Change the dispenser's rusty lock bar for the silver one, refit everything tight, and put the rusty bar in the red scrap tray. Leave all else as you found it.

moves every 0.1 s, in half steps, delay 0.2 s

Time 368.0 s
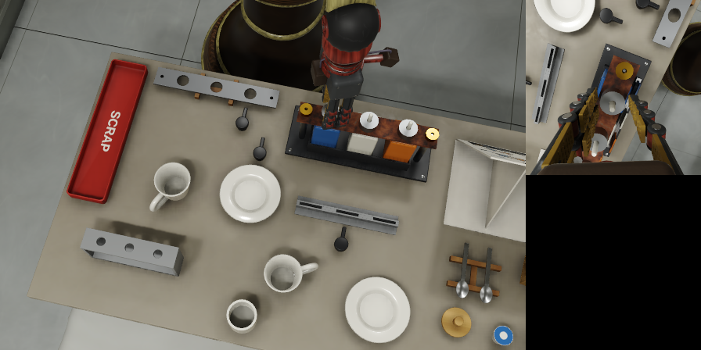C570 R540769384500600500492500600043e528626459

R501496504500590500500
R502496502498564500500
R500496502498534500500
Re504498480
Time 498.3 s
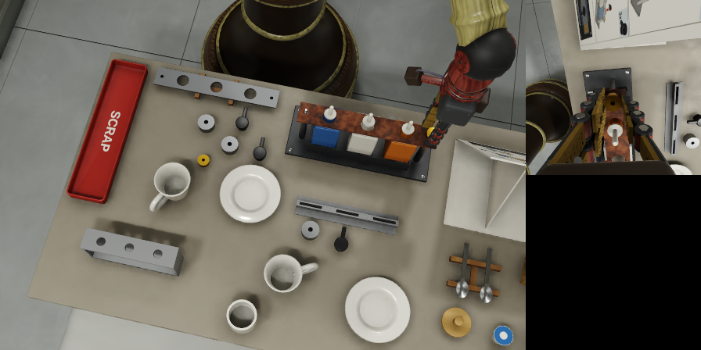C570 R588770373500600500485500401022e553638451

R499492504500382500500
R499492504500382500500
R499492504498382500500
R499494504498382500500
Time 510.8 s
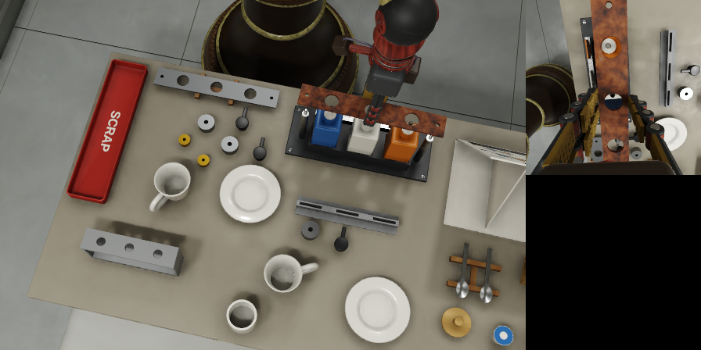C570 R555757380500600500473500404041e534623461

R404496521500528502500
R389496525500532502500
R380496527500534502500
R376496528500534500500
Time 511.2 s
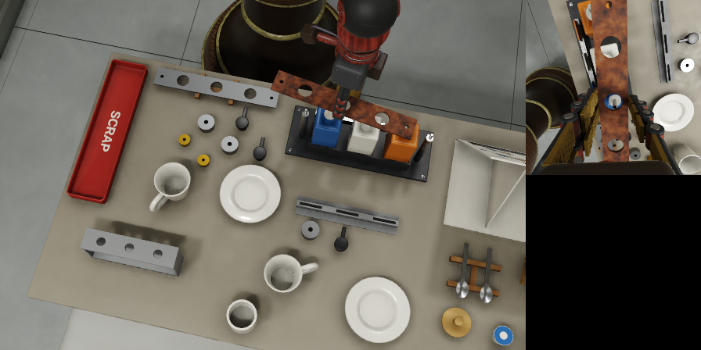C570 R538757383500600500456500410041e526620465

R374494528500536502500
R374496528502536502500
R376496526502536502500
R376498528502536502500
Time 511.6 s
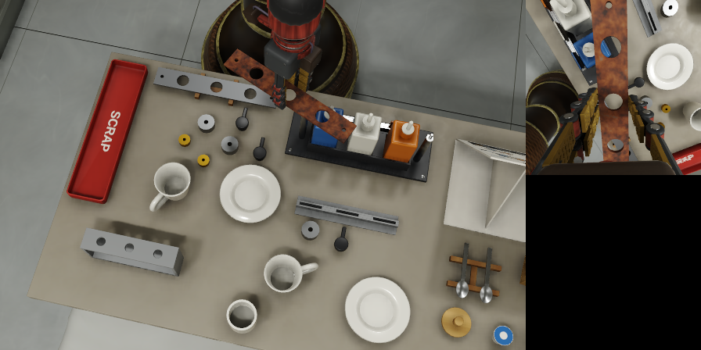C570 R513757388501600499435500424041e514618468

R376496528500536502500
R374494528500536502500
R374494528500534502500
R374496526500534502500
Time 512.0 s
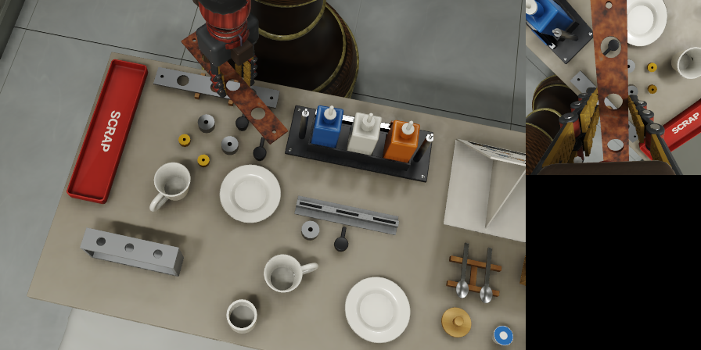C570 R490757393501600500420501441041e506617470

R376496526502536502500
R374496526502536502500
R376496526500536502500
R378498526500534502500
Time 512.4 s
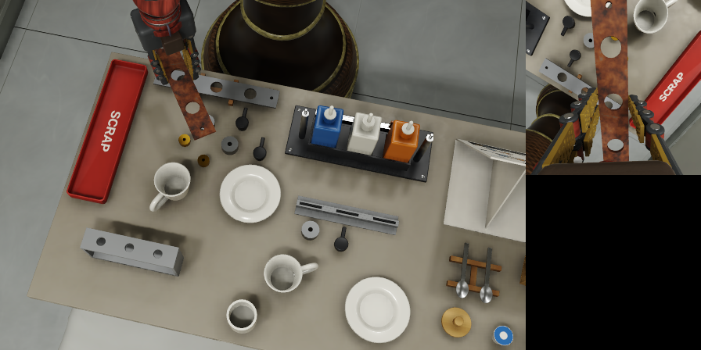C570 R465757398501600500407501463041e495619472

R393506525502534502500
R410520521501532504500
R436544514499532504500
R458564508500530502500
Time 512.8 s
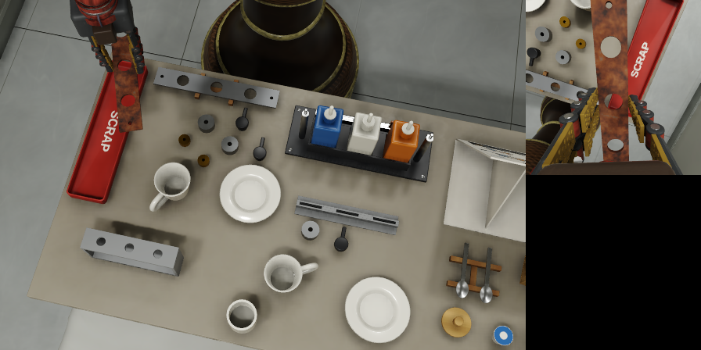C570 R438758403501600500400501490041e481623472

R481582504500530502500
R493588503500526502500
R502578502500522502500
R502560500498516502500
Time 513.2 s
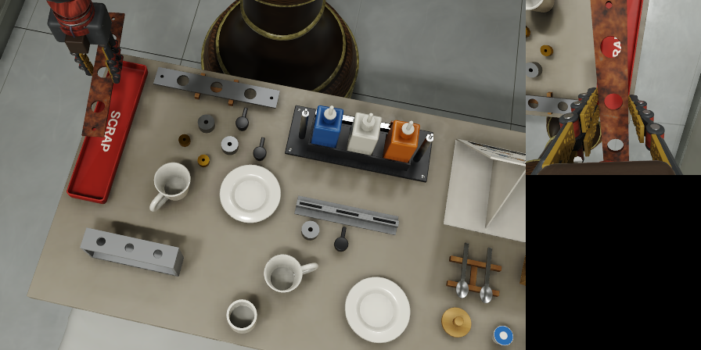C570 R430773405500600500401500512041e474632466

R502538500
R502522502
R500508500500500500500
R502502502
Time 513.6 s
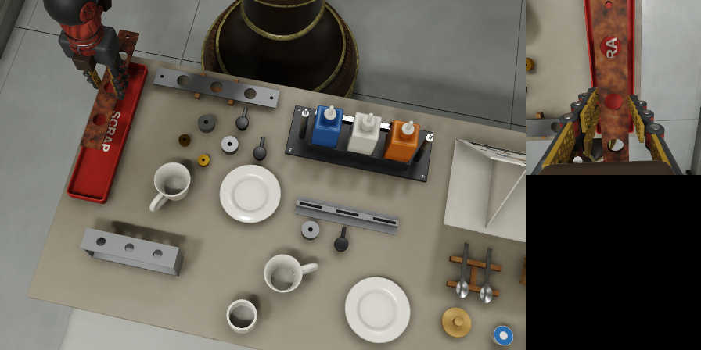C570 R430784405500600500402500521041e472637463

hold
hold
hold
hold
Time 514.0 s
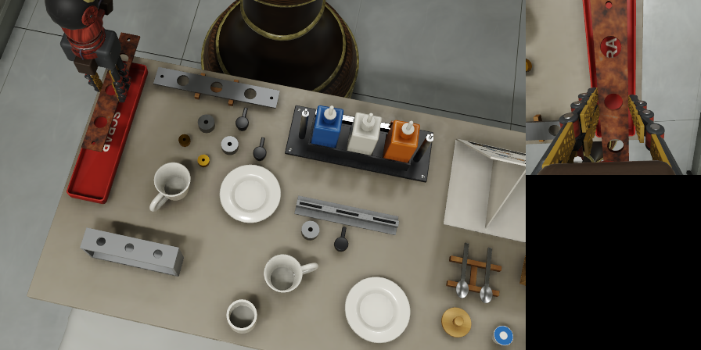C570 R430786404500600500402500521041e471638462

R499498496
R496502487
R493508474
R489514461
R486518450498500500500
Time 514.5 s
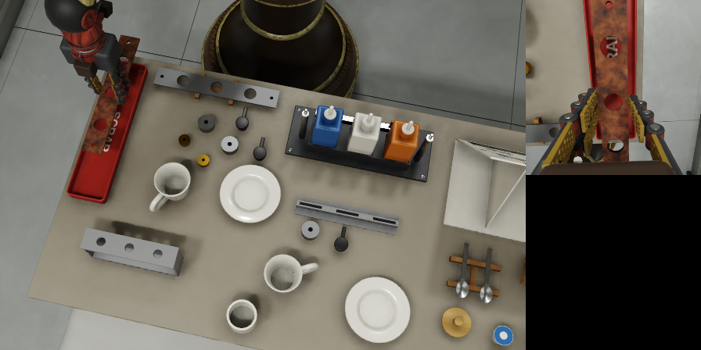C570 R430787403500600500402500521041e471639461

R486520448
R490524459
R495524474
R498526491
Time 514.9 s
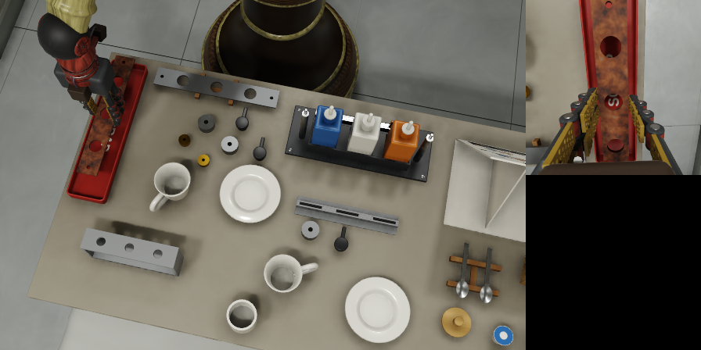C570 R427791392500600500402500521041e469646455

R498526500
R500524502
R500518502500500500510
R500508502500500500504
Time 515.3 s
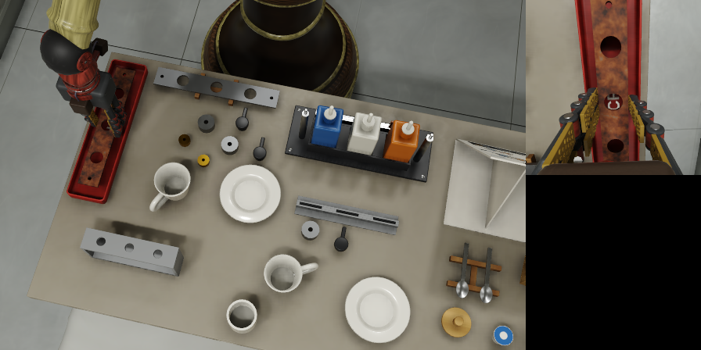C570 R426798390500600500402500521041e467652451

hold
hold
hold
hold
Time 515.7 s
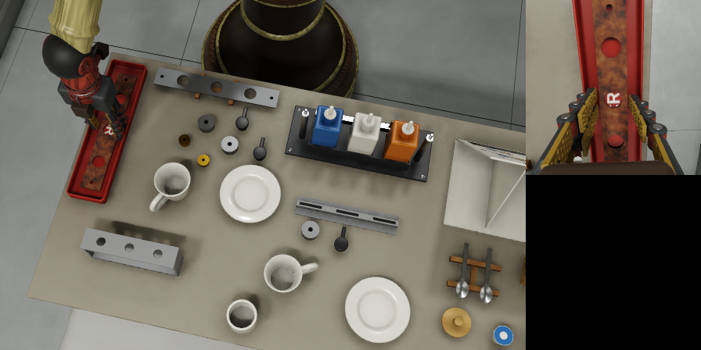C570 R426800389500600500402500521045e467654450

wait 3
R501488504
R501478504
R500460502500494500500
R500446502500486500500
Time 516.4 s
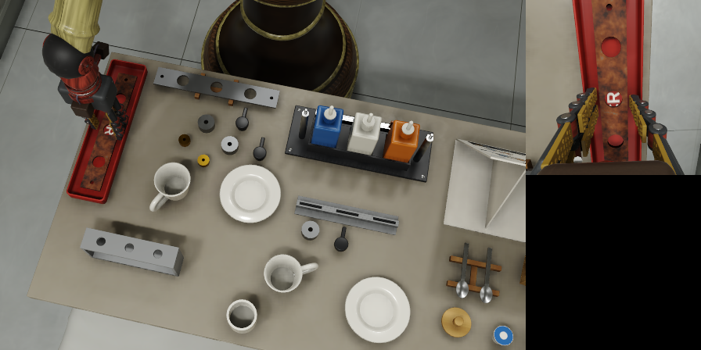C570 R426799390500600500402500521045e467653450

R502432502500470500500
R509428506500458500503
R524442513500452500500
R542462523500450500504
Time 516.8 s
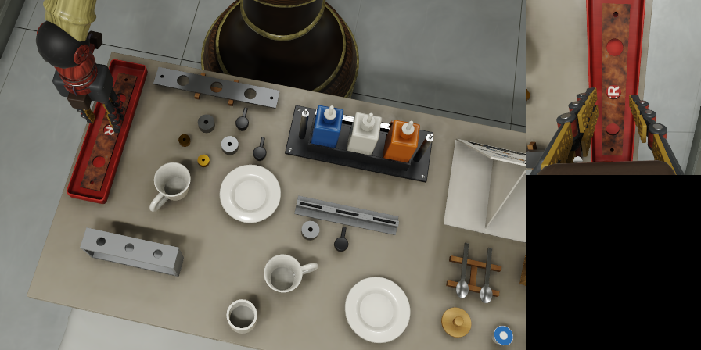C570 R427788390500600500400500506045e470644455

R567482532500446500500
R584490537500442500505
R603496547502434498500
R612496551502426498500
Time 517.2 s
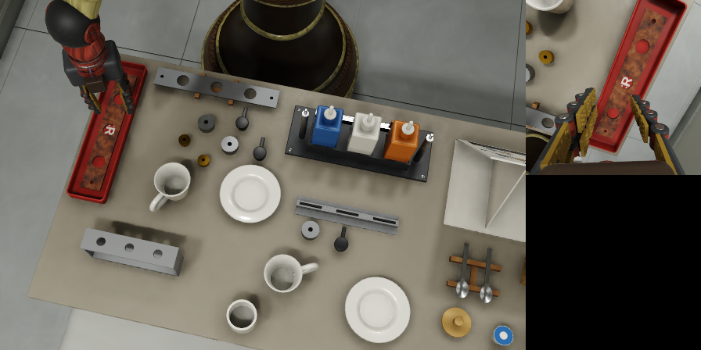C570 R435781393499600499403499474049e475638458

R616498554500424500500
R614498554500426500504
R606498550500430498500
R593496543502438498500
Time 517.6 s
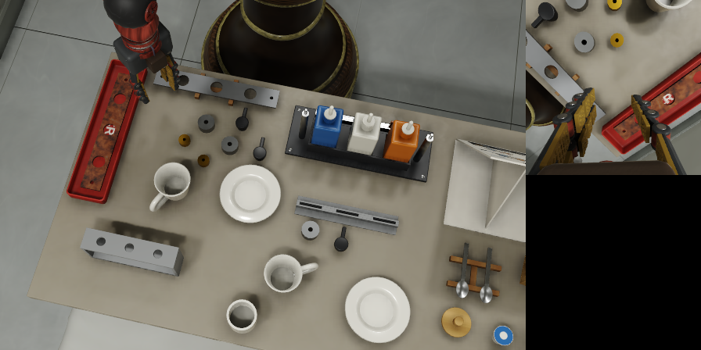C570 R457781403499600499428499430051e487630463

R573496535500450498500
R556500528500462498500
R533508517500474498500
R518514510500484498500
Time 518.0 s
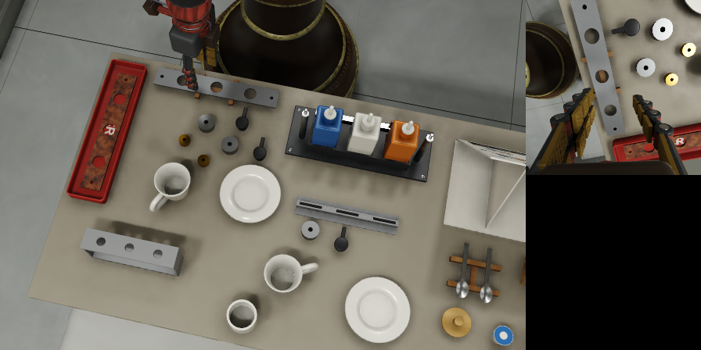C570 R477781412499600499466499406055e497624468

R505520505
R501518504
R499510504
hold
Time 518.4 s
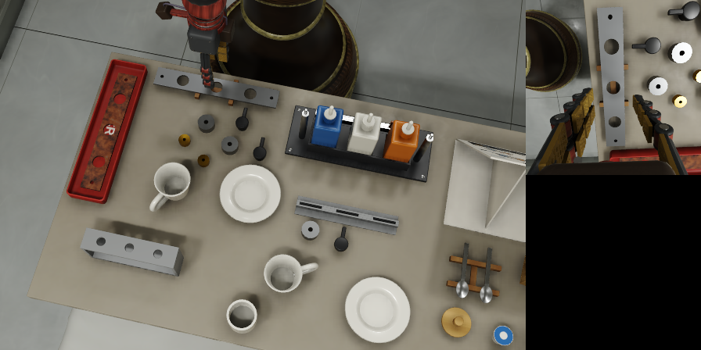C570 R482784414500600499479499402055e499625467

hold
R500504502
R500514500
R502532500
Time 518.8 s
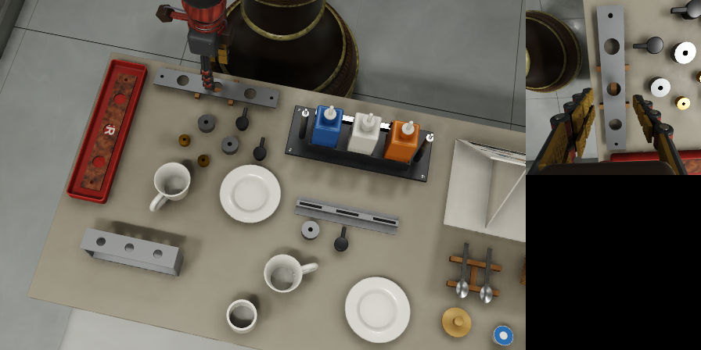C570 R482786414500600499479499402055e498627466

R502544500
R502548502
R500542502500500500500
R501530504
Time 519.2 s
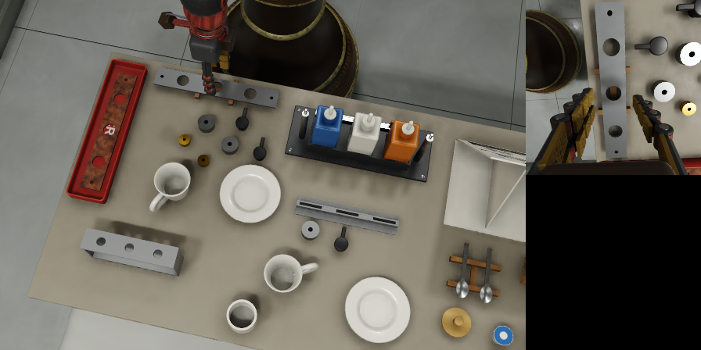C570 R482792414500600500478500402055e497631462

R500520502
hold
hold
hold
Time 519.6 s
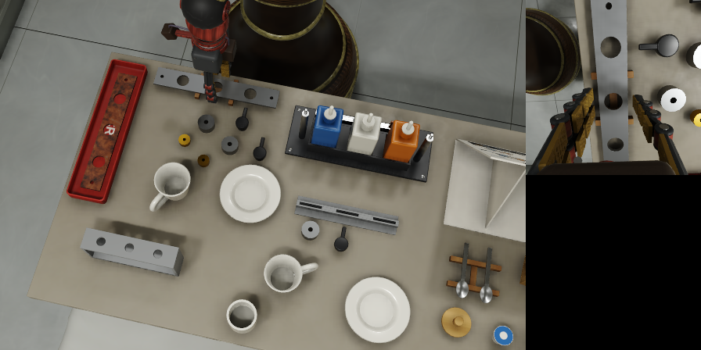C570 R483800414500600500478500402055e496636457

R499498504500500500479
hold
hold
hold
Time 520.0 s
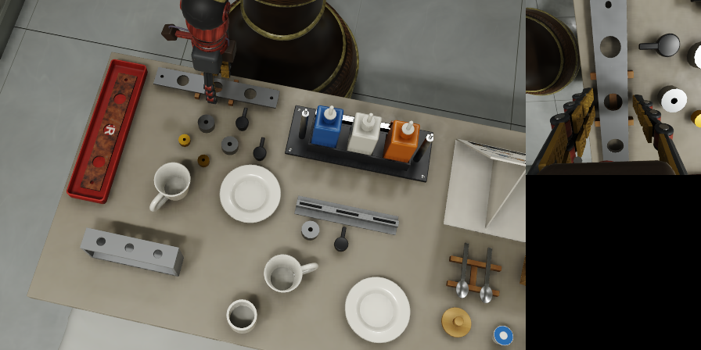C570 R482800414500600500478500402055e496636457

hold
hold
hold
hold
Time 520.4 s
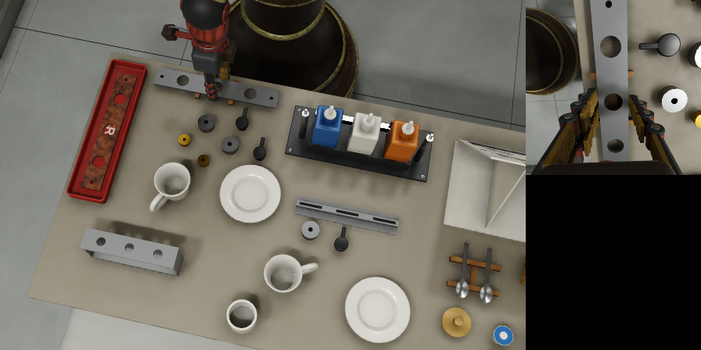C570 R482800414500600500478500402041e496636457

hold
hold
hold
hold
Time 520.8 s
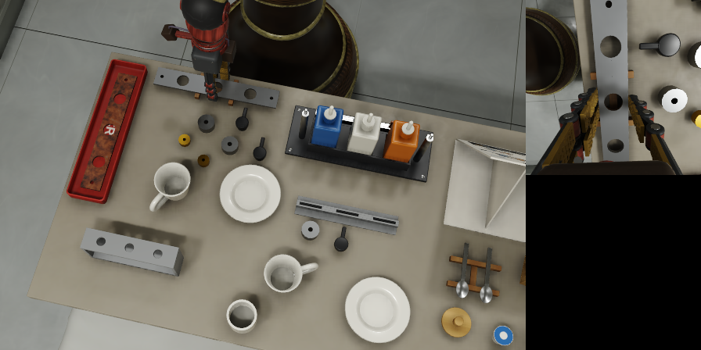C570 R482800414500600500478500402041e496636457

R500488502
R500478502
R500458502
R502442502
R500420500
R501406504
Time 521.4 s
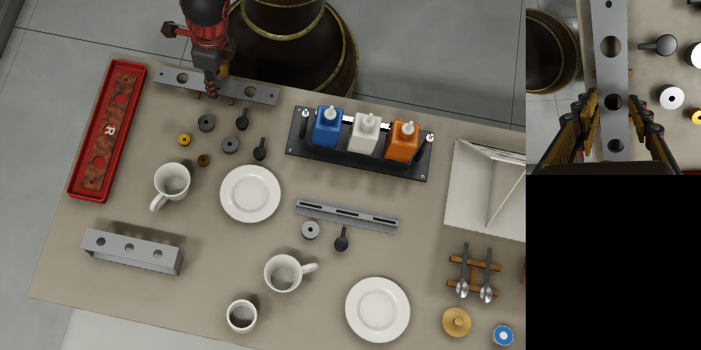C570 R482797414500600500478500402041e497634459

R502388500
R509382498
R524392491
R544414482
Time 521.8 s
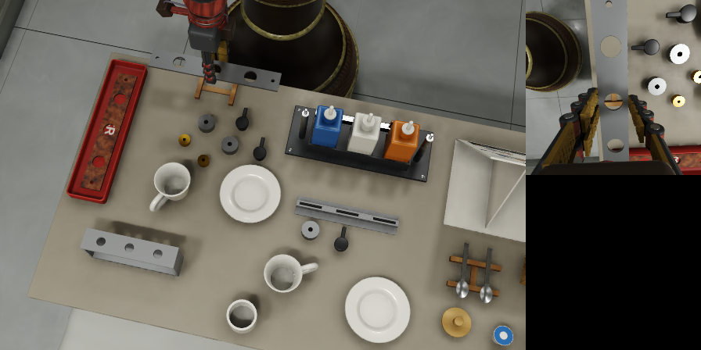C570 R483778414500600499478499402041e501622470

R569440469
R588460459
R604478452
R612488451
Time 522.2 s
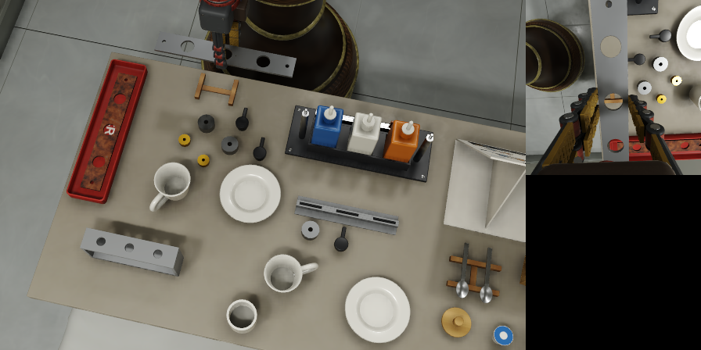C570 R491761410499600500478500402041e508614479

R616494450
R618496450
R617496448
R617496448
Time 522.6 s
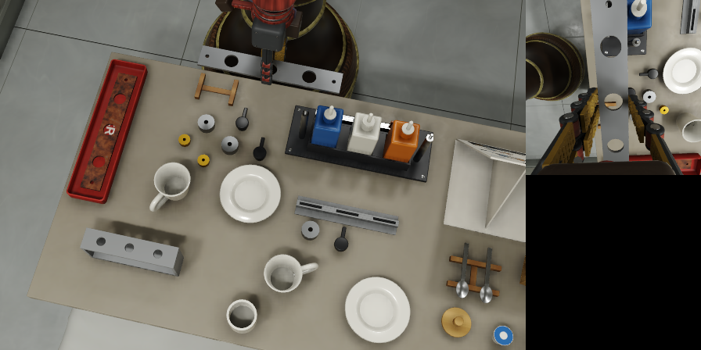C570 R514758400499600501478500402041e517615475

R614494452
R610494453
R596496458
R580496465
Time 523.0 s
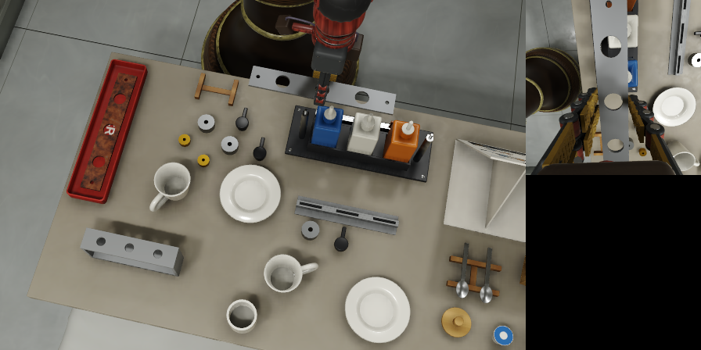C570 R538758389499600501478500402041e527619467

R560496475
R542498484
R522504492
R509510498
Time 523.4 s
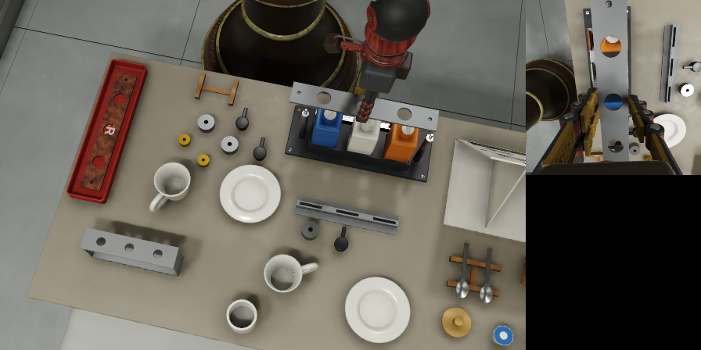C570 R556757380499600500478500402041e536624461

hold
hold
hold
hold
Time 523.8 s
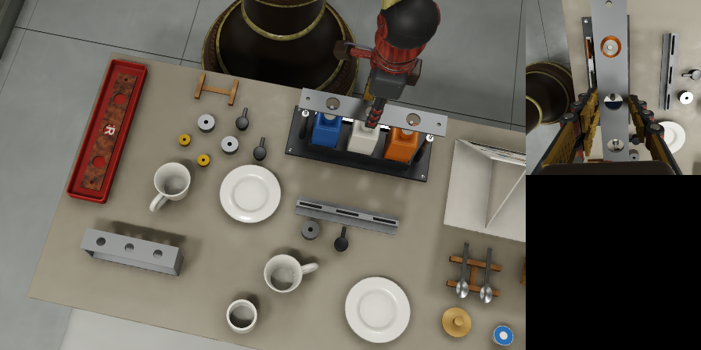C570 R558760379500600500478500402041e536625460

hold
R499502504
R499506504
R499508504
R500506502
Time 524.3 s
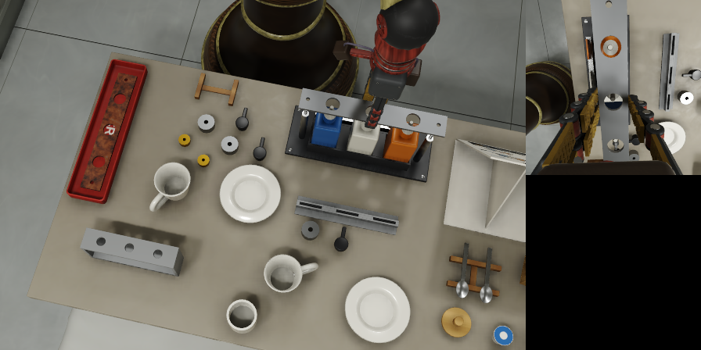C570 R558760380500600500478500402041e536625460

R500506502
R499506504
R499506504
R499506504
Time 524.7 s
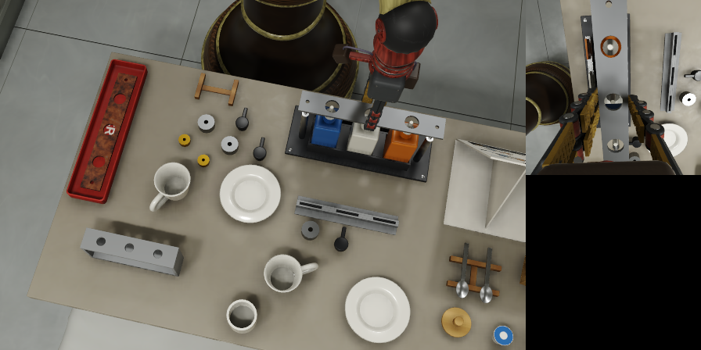C570 R558763379500600500478500402041e537627459

R500506502
R500506502
R500506502
R499506504
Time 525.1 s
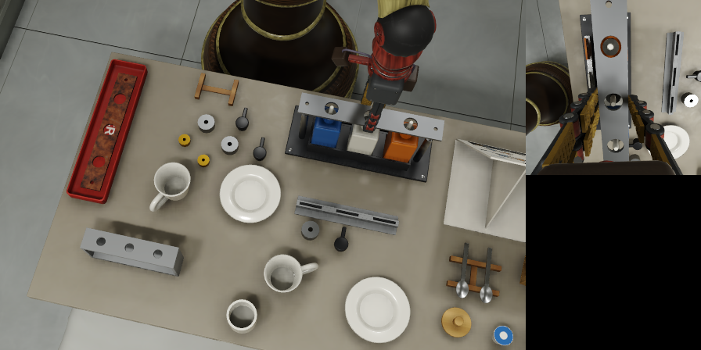C570 R558765379500600500478500402041e537627458

R499506504
R499508504
R500508502
R500508502
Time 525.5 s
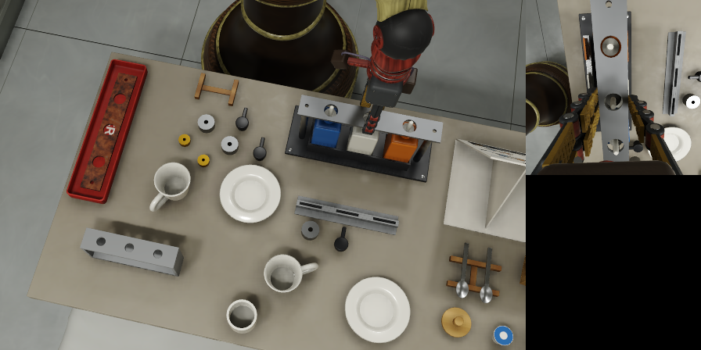C570 R558767380500600500478500402041e537629457

R499506504
R499506504
R499506504
R499508504
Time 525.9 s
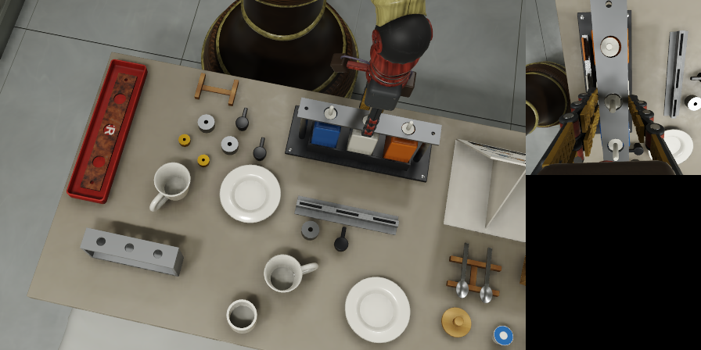C570 R558769379500600500478500402041e537630456

R500508502
R500506502
R500506502
R499506504
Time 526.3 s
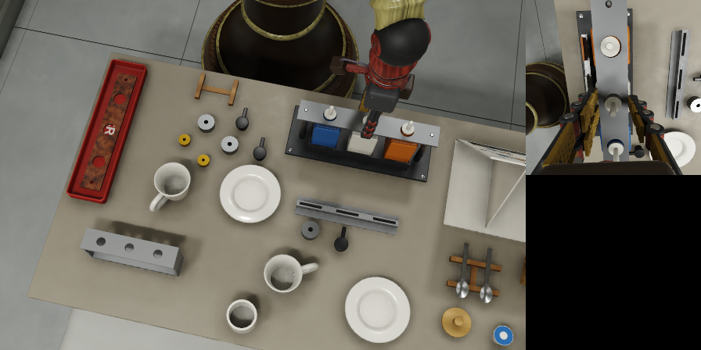C570 R558772379500600500478500402041e538631455

R499506504
R499506504
hold
hold
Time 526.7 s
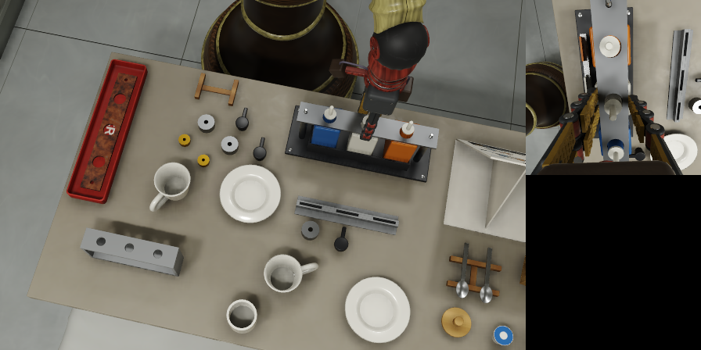C570 R558774380500600500478500402041e538632454

R500496502
hold
hold
hold
